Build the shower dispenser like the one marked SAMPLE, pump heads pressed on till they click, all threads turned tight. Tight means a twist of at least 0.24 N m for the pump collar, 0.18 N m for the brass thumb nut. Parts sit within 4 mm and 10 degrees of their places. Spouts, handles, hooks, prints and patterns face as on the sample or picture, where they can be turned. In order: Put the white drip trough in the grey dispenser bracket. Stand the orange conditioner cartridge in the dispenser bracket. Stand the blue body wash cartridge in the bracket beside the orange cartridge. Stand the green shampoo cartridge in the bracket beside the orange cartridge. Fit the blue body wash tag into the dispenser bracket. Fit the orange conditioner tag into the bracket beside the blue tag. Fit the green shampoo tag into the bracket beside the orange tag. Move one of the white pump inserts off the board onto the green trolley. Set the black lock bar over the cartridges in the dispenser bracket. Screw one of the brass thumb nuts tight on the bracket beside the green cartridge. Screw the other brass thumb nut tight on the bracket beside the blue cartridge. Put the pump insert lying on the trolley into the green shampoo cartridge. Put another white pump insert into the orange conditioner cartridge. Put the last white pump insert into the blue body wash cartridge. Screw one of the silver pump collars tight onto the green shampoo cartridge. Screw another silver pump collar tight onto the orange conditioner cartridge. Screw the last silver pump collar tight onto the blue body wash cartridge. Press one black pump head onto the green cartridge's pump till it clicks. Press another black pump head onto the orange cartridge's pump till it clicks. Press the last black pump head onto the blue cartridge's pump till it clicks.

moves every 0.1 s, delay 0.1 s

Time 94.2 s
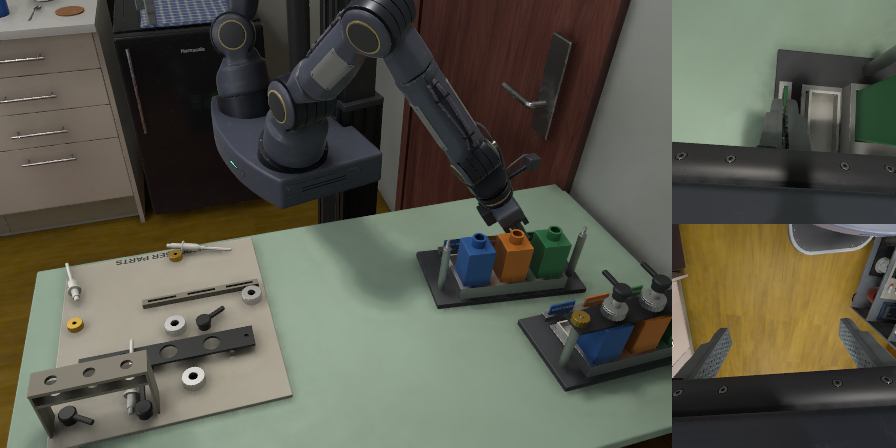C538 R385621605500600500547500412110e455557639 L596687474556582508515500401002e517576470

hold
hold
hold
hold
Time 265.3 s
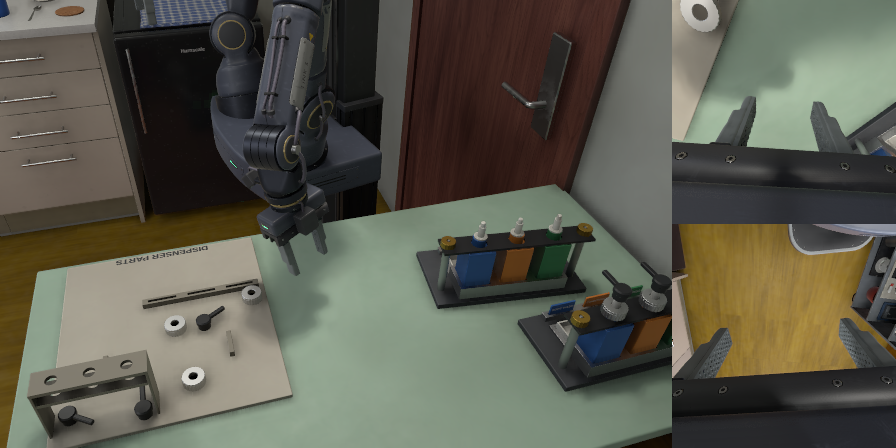C538 R385622605500600500547500412110e455557639 L487673438520598498573487567055e490556490

L450517497503515513500
L455516497502512511500
L465515497501508508500
L479511499500504505500
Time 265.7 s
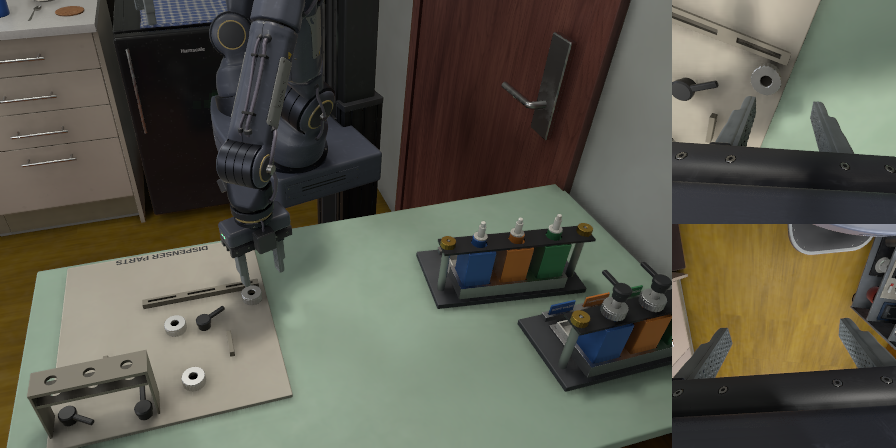C538 R385622605500600500547500412110e455557639 L467680437503600500586497551055e483559482

L491504500
hold
hold
hold
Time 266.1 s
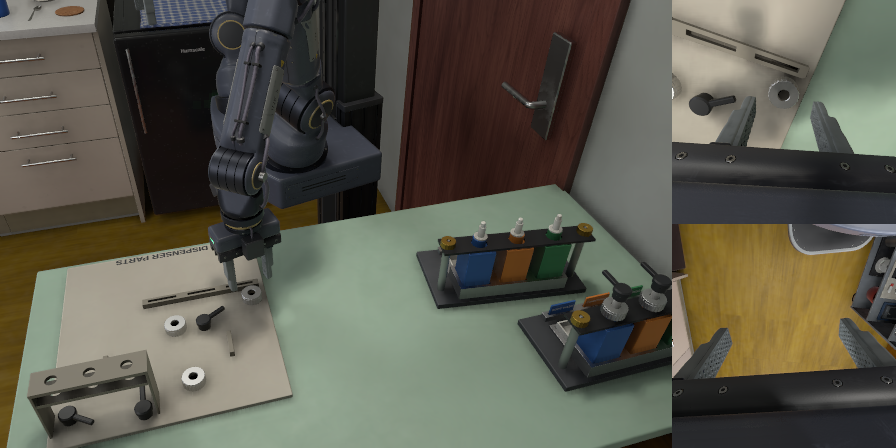C538 R385622605500600500547500412110e455557639 L463682436500600500587500549055e481560480

hold
hold
L502499501
hold
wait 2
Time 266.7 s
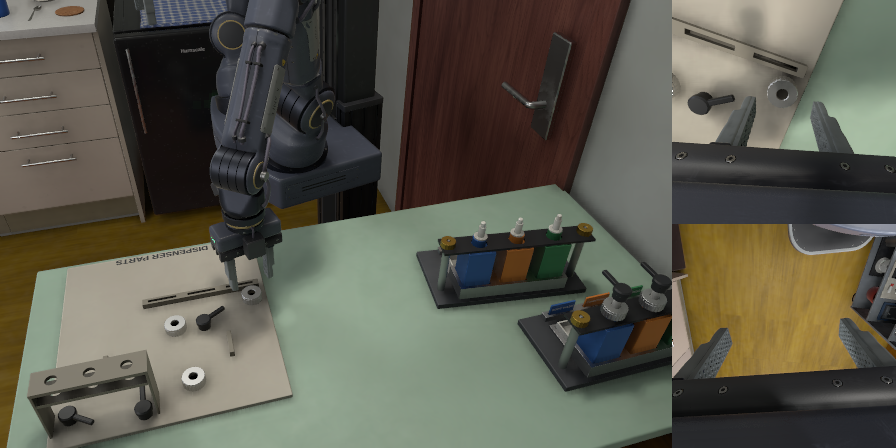C538 R385622605500600500547500412110e455557639 L464682436500600500587500549055e481560480

L500507500
L499514500
L499520501
L499520501
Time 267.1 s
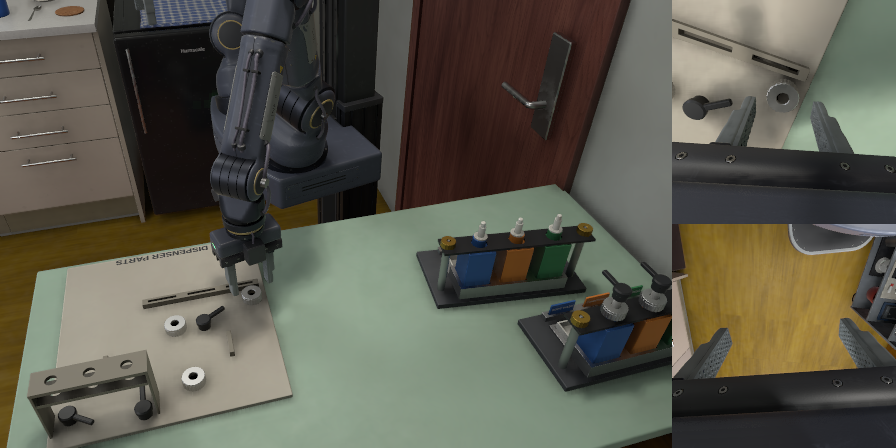C538 R385622605500600500547500412110e455557639 L463686436500600500587500549055e479562478

L500516501
L501511501
L501506501
hold
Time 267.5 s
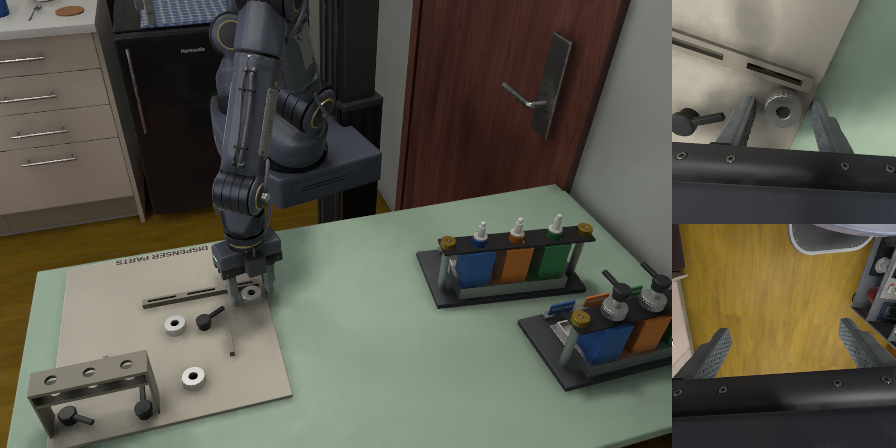C538 R385622605500600500547500412110e455557639 L463692436500600500587500549055e476565473

hold
L500499501500500500476
hold
hold
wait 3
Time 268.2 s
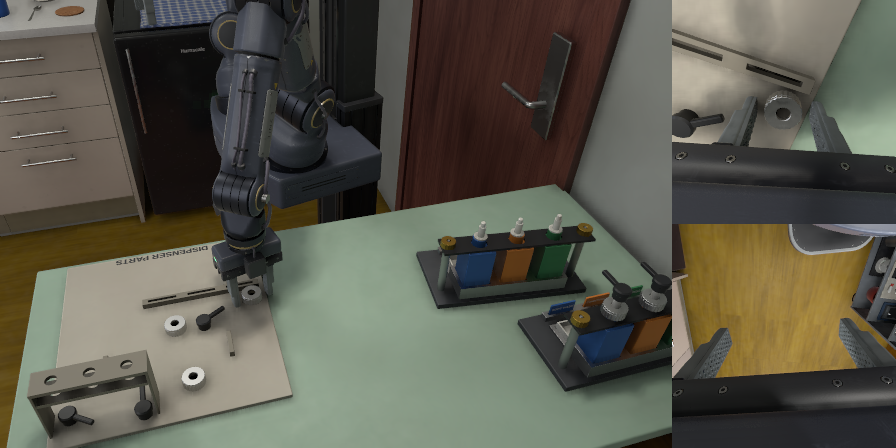C538 R385622605500600500547500412110e455557639 L463692436500600500587500549038e476565473

hold
hold
L500500500500500500496
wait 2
L501492500
L503484501
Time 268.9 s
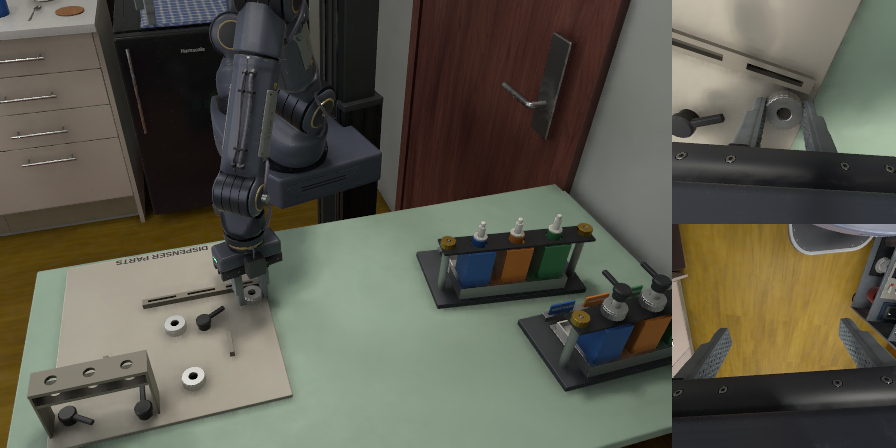C538 R385622605500600500547500412110e455557639 L463692436500600500587500549035e476565473

L511475502500498500500
L522470503500495500500
L533467504500489500500
L541467505500483500500
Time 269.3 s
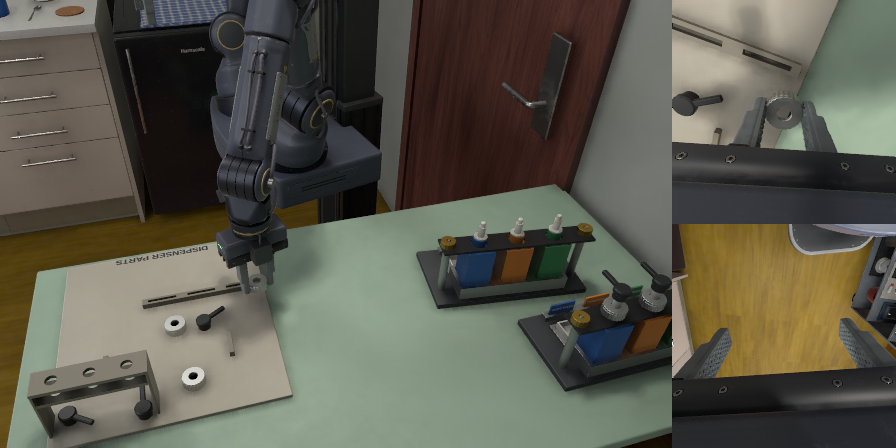C538 R385622605500600500547500412110e455557639 L469682437500600499584500554035e485559483

L545470505500481500500
L547474505500481500500
L549477506500480500500
L551480506500480499500
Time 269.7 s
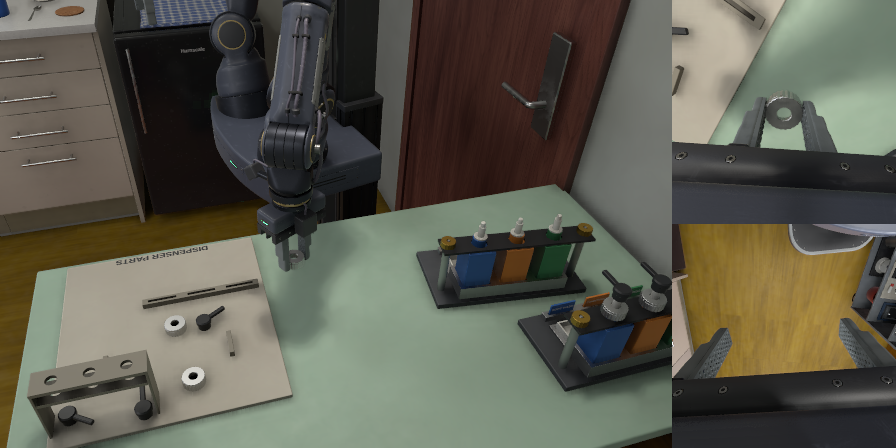C538 R385622605500600500547500412110e455557639 L486671438500600499569501572035e494555492

L552482505501480499500
L551485505501481500500
L553485505500481500500
L553485506500481499500
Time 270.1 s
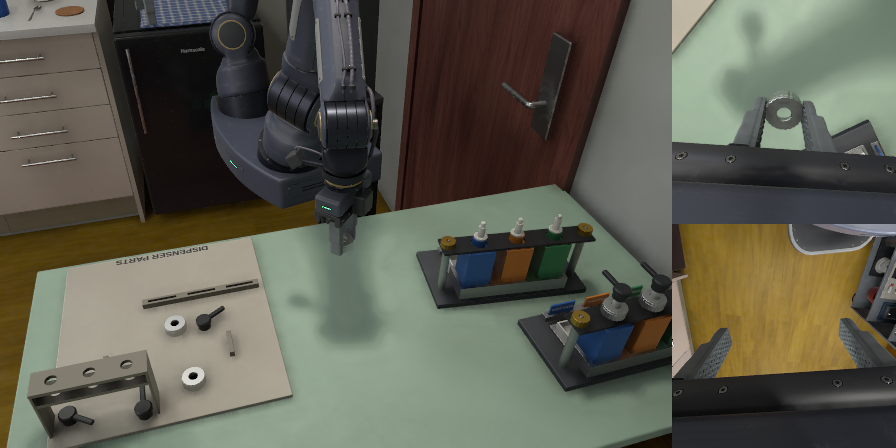C538 R385622605500600500547500412110e455557639 L507663441500600500546500589035e499554499

L553484506500481499500
L552485506500481500500
L552485505500480500500
L553485505500480499500
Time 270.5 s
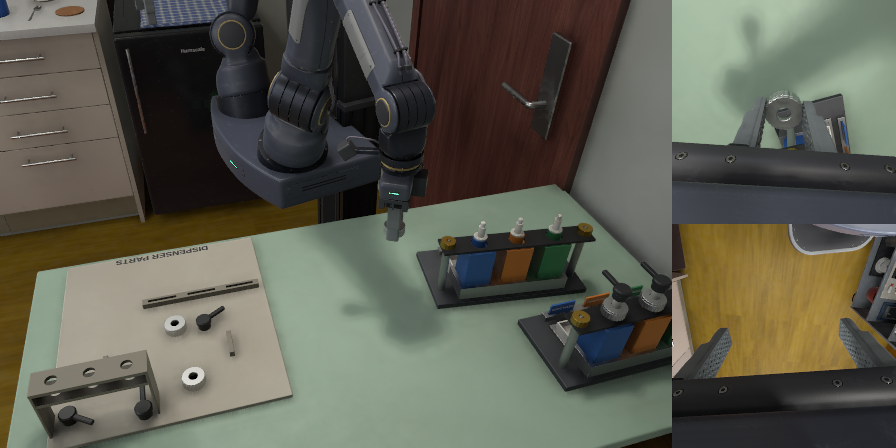C538 R385622605500600500547500412110e455557639 L532656443500600500516500599035e497554497

L553485506500480499500
L552485506500481500500
L553485505500481500500
L552486505500481499500
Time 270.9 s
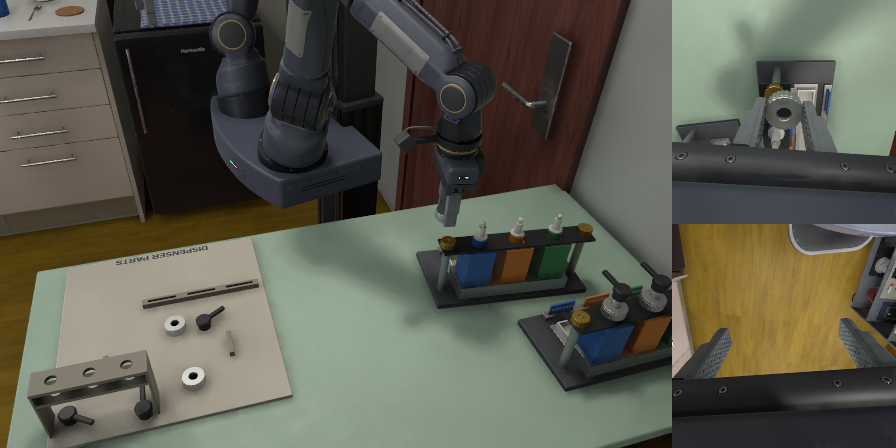C538 R385622605500600500547500412110e455557639 L554650445500600500487500599035e495560481

L551487506500481499500
L553488507500481500500
L554492506500481500500
L554497506499480499500
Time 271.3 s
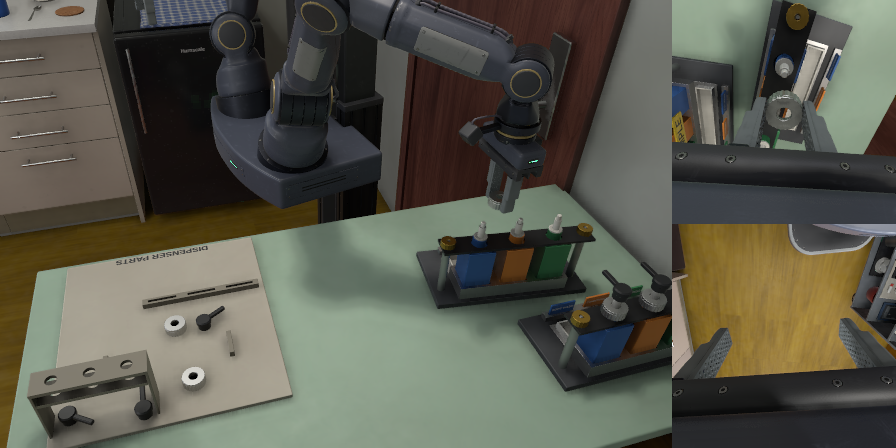C538 R385622605500600500547500412110e455557639 L576645447500600501461499592035e505573467

L551505506499481499500
L544512506500483500500
L530516504500490500500
L517516503500495499500
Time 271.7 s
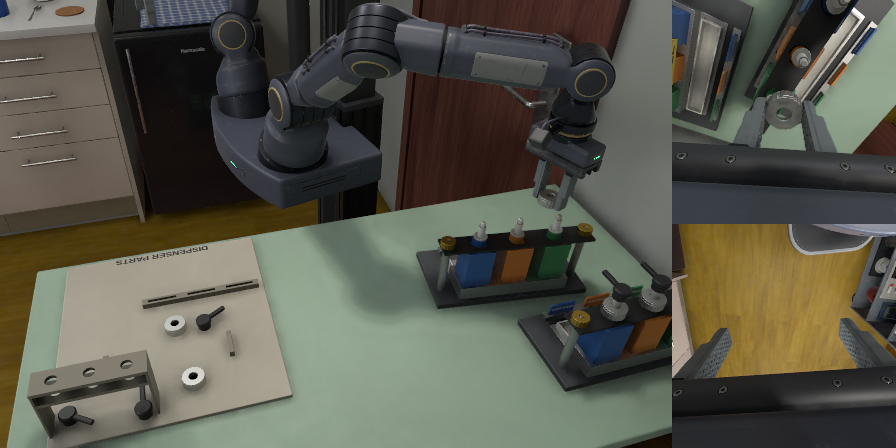C538 R385621605500600500547500412110e455557639 L596648449499600501438499579035e521586463

L506509502
hold
L499499501
hold
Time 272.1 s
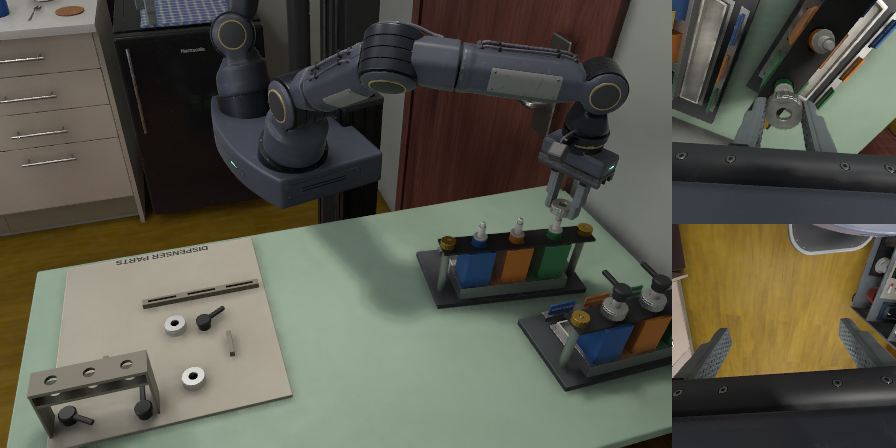C538 R385621605500600500547500412110e455557639 L599652450500600501437500577035e522588462

hold
hold
L498499501
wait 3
L499500501499500500500
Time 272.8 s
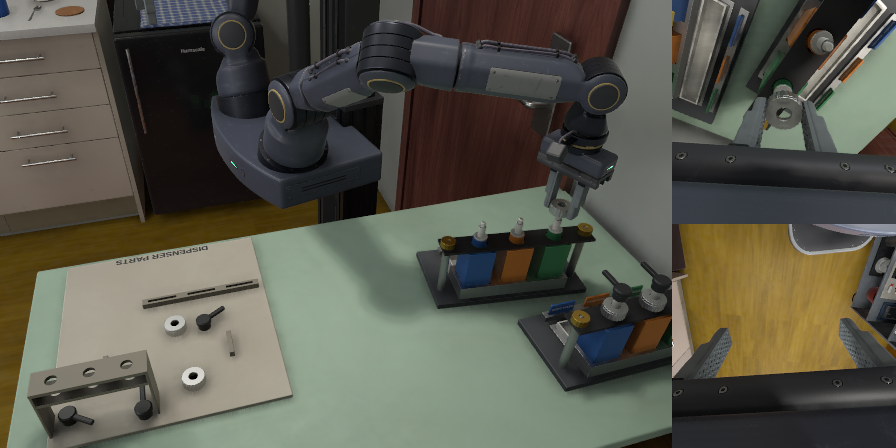C538 R385621605500600500547500412110e455557639 L599652450500600501437500577035e522588462

L499502501499501500500
L499504501499501500500
L500505501
L500505501
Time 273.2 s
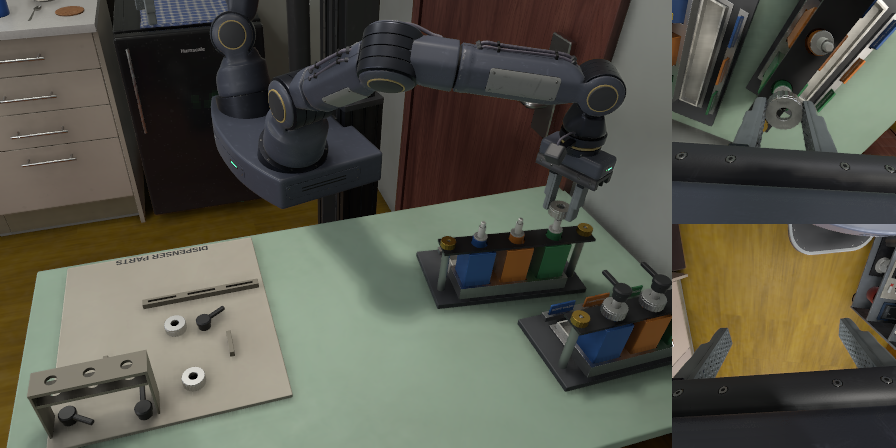C538 R385621605500600500547500412110e455557639 L599654450500600500437500578035e522588462

L499505501
L499505500
L499504500
L499504501
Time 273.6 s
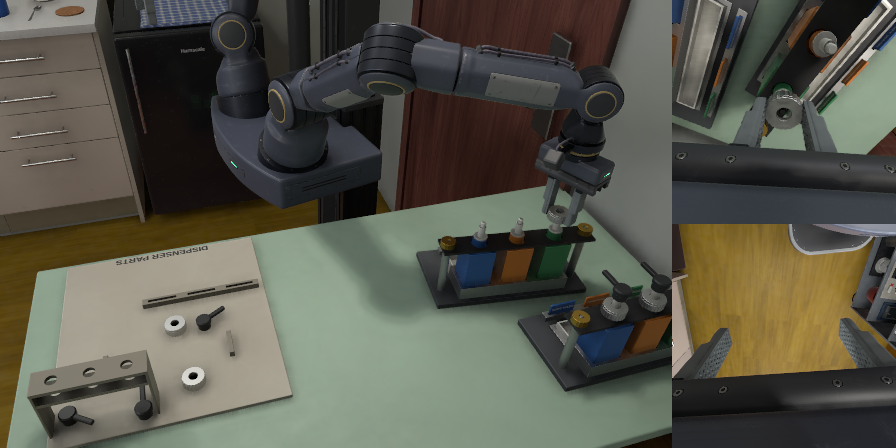C538 R385621605500600500547500412110e455557639 L599656450500600500437500578035e522588462

L499504501
L499505500
L499505500
L499505501
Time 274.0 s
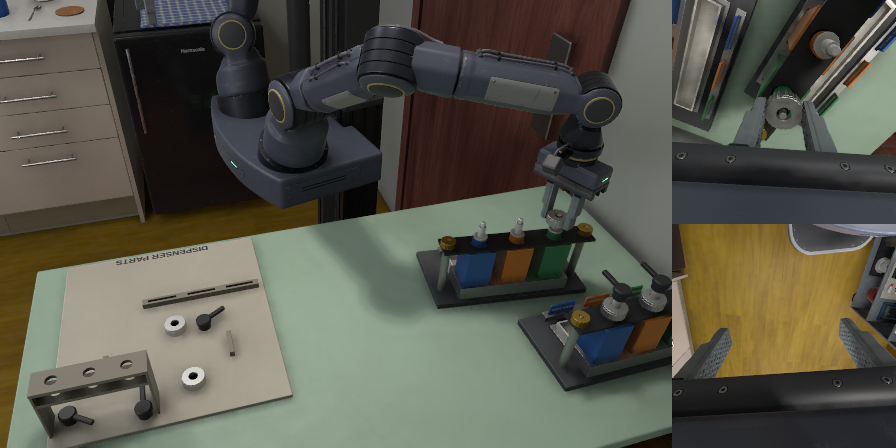C538 R385621605500600500547500412110e455557639 L599658450500600500437500578035e522589461

L500504501
L500504501
L499499501
hold
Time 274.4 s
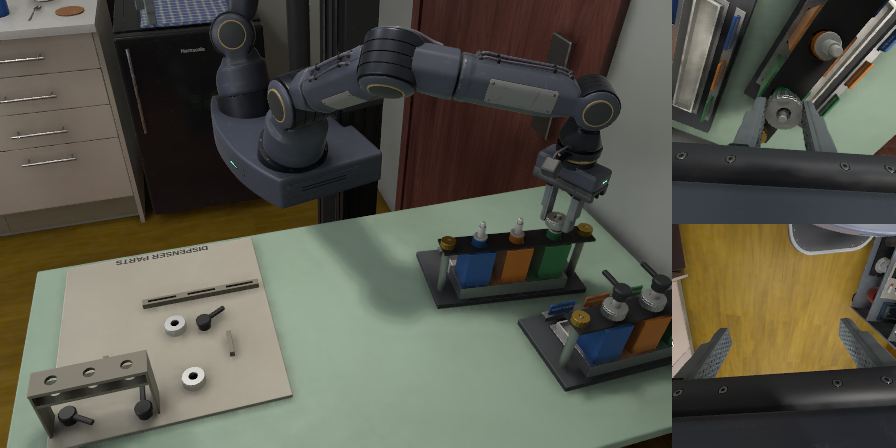C538 R385622606500600500547500412110e455557639 L599659450500600499437501578035e522590461

hold
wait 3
L500499501
L501499501
L501500501500499500500
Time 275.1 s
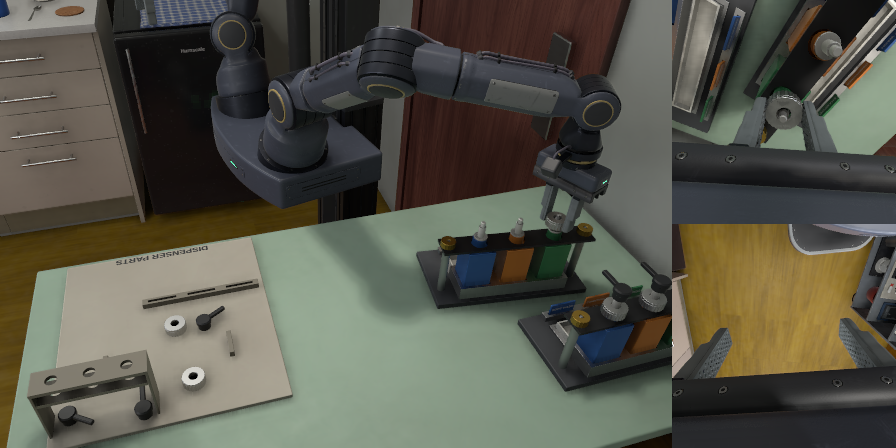C538 R385621605500600500547500412110e455557639 L599659450500600500437500578035e522590461

L500502501
L500505501
L499499501
L499499500
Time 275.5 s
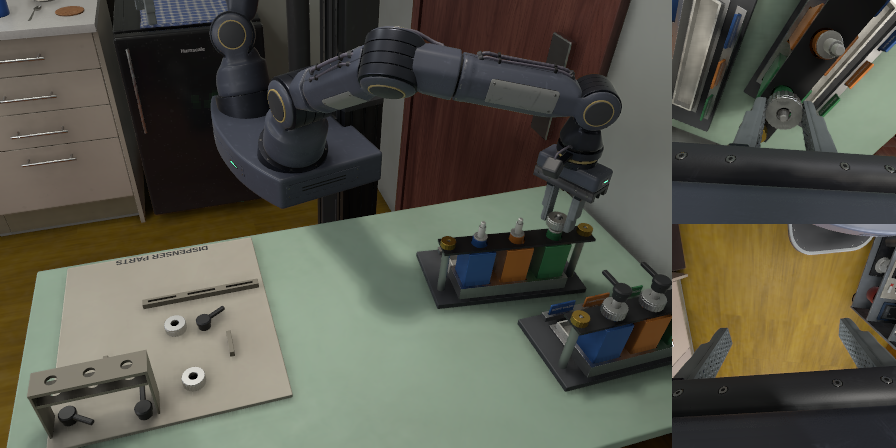C538 R385622605500600500547500412110e455557639 L599659450500600500437501577035e522590461

L500499500
hold
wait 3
L500499501
L500500502500501500500
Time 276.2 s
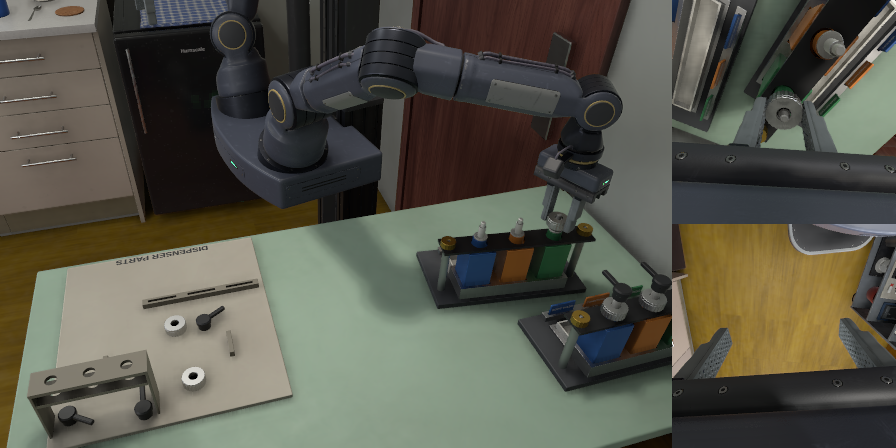C538 R385621605500600500547500412110e455557639 L599659450500600500437500577035e523590461

L500501502
L499504501
L499506501
L499499501
